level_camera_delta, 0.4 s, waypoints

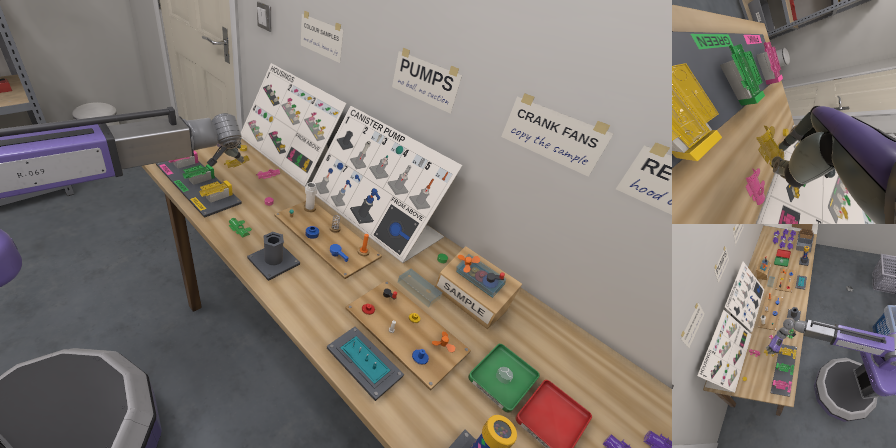R -248 649 1097, 40 82 41, -70 -2 72, 0, tips 15 37 122, 16 64 122, 7 33 75, -8 29 68, -17 31 60. Base. Camera 745, 6 63 78, 100 -10 0

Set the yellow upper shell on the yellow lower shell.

R487499460500508501500t501507498i501494499m500500499r499500498l501500499 B500500500
